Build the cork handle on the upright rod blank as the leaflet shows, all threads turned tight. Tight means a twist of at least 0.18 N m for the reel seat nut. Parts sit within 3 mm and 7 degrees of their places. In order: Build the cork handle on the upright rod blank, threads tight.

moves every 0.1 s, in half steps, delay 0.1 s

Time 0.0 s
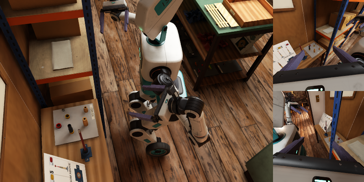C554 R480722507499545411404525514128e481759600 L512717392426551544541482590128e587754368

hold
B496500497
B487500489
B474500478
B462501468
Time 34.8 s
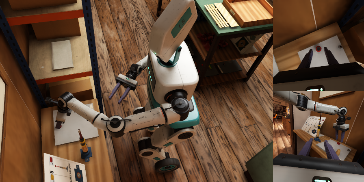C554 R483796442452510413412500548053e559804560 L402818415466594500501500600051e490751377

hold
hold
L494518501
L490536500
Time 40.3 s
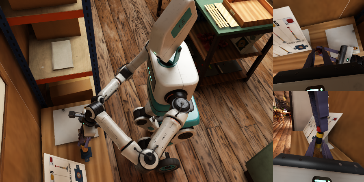C554 R445799371477517404403500523026e498799499 L445783375466594494480500598028e522738332

L500504500
hold
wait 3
L500500500499500494497e493492505
L502502500501500484500e481488514
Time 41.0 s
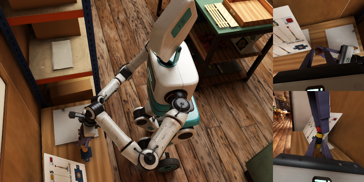C554 R445799371477517404403500523026e498799499 L445783375467594494480500598043e522738332

L502502502505500477500
L502502500506500471500
L502500500506500471500
L504502501506500473500
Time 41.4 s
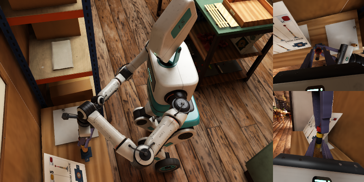C554 R445799371477517404403500523026e498800499 L445784375482598497480500598040e517736336

L504500501505500478500
L502500500503496486500
L502500500501476494500
L500500500500458498460
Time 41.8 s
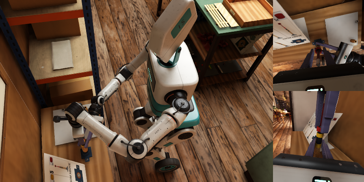C554 R445799371477517404403500523026e498800499 L446784376499600500479500598040e511735341

L500500500498464500500
L500500500498480500500
L500500500500492500500
hold
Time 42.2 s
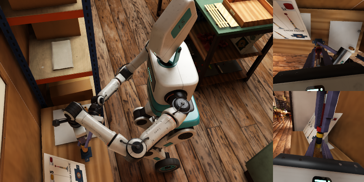C554 R445799371477517404403500523026e498800499 L446784376500600500456500590028e510735342

hold
hold
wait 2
L500502500500506500500
L500502500500542500500
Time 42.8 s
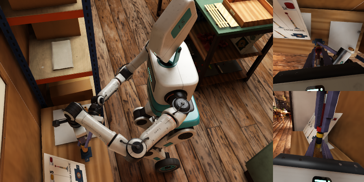C554 R445799371477517404403500523026e498800499 L446784376500600500458500591028e510735342

L500502500500580500500
L500502500500596500500
L500502500500600500500
L500502500500600500500
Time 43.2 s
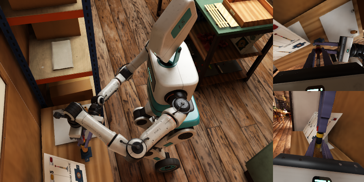C554 R445799371477517404403500523026e498800499 L446784376500600500523500597028e510735342

L500502500500600500500
L500502500500600500500
L500502500500600500500e500494500
L500502502500600498500
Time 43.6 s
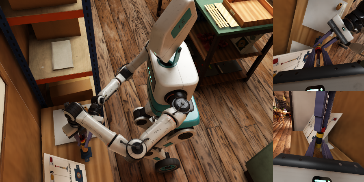C554 R445799371477517404403500523026e498800499 L446784375500600500578500563028e510736341

L500502502500600498500
L500502502500600500500
L502502502500600500500
L502502502500600498500
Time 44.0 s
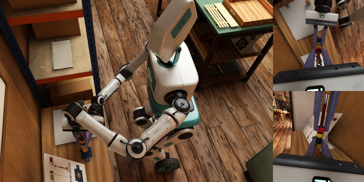C554 R445799371477517404403500523026e498800499 L446784375500600500598500483028e510735341

L502502502500600498500
L502502502500600498500
L502502500500602498500
L502502500500602500500
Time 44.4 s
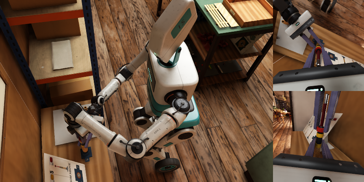C554 R445799371477517404403500523026e498800499 L446784375500600500559500419028e510736342

L502500500500600500500
R498500500 L502500500500600498500
L502500500500592498513
L502500500500558500500
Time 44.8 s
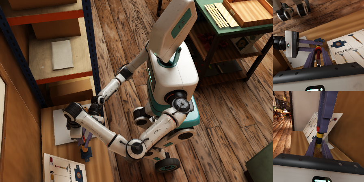C554 R445799371477517404403500523026e498800499 L446784376500600500498500400028e510736342

hold
hold
L500500500500492498500
L500500500500456500500e500490500
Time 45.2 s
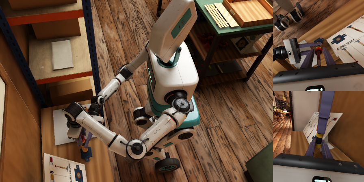C554 R445799371477517404403500523026e498800499 L446784376500600500481500402041e510736341

L500500500500418500500
L500498500500402500500
L500500500500398500500
L500500500500396500500
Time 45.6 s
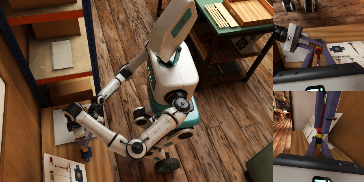C554 R445799371477517404403500523026e498799499 L446784376500600500549500413041e510735342

L500500500500398500500
L500500500500398500500
L500500500500398500500
L500500500500398500500
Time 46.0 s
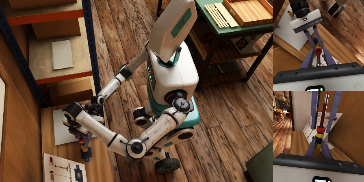C554 R445799371477517404403500523026e498799499 L446784376500600500593500463041e510735342

L500500500500398500500
L500500500500398500500
L500502500500398500500
L500502500500396502500
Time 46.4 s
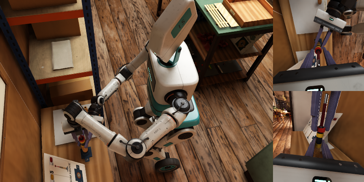C554 R445799371477517404403500523026e498799499 L446784376501600500588500548041e510736342

L498500500500396502500
L500498500500398500500e502494498
L500500500500398500500
L500500500500398500500
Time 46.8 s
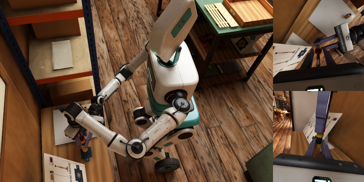C554 R445799371477517404403500523026e498799499 L446784376500600500538500592041e510735342

L500502500500398500500
L500500500500398500500
L500500500500398500500
L500500500500398500500
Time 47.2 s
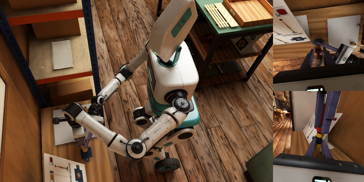C554 R445799371477517404403500523026e498799499 L446784376500600500462500593041e510735341

L500500500500398500500
L500500500500398500500e502494498
L500500500500398500500
L500498500500398500500
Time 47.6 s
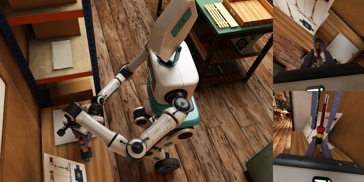C554 R445799371477517404403500523026e498799499 L446784375500600500408500540041e510735341

L500500500500396500500
L500500500500396500500
L500500500500404500460
L500500500500436500500
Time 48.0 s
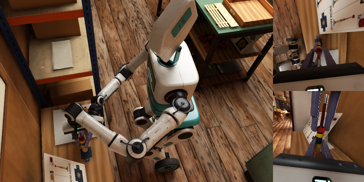C554 R445799371477517404403500523026e498799499 L446784375500600500407500464041e511734341

L500500500500472500500
L500502502500492498500
hold
L500500500500500500500
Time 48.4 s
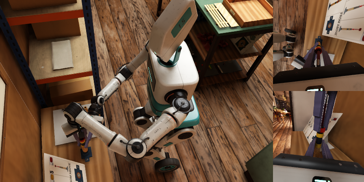C554 R445799371478517404403500523026e498799499 L446784375500600500417500445029e510734341

hold
hold
hold
L502502500500546500500
L502502500500592500500
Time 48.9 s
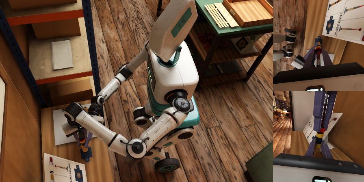C554 R445799371477517404403500523026e498799499 L446784375500600500414500449029e511734341

L500502500500608498500
L500502500500610498500
L502502500500610500500
L502502500500610500500
